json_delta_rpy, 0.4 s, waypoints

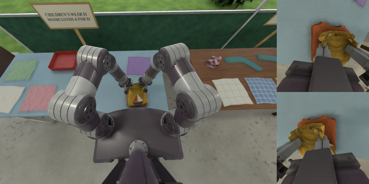R 390 -46 125, 12 21 -97, 6 -98 -21, 7. L 383 62 124, 13 -21 -97, -1 -98 21, 6. Base. Camera 2 -2 840, 42 -1 -91, -3 -100 0

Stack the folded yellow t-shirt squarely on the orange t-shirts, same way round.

{"right": {"position": {"x": 15.3, "y": -1.3, "z": -27.3}, "rotation": {"roll": 0.1, "pitch": 3.6, "yaw": -1.2}, "grip": 0.05}, "left": {"position": {"x": 17.3, "y": -2.7, "z": -27.2}, "rotation": {"roll": 0.0, "pitch": 3.9, "yaw": -0.6}, "grip": 0.04}, "base": {"forward": 0.1, "left": 0.1, "turn_left": 0.0}}
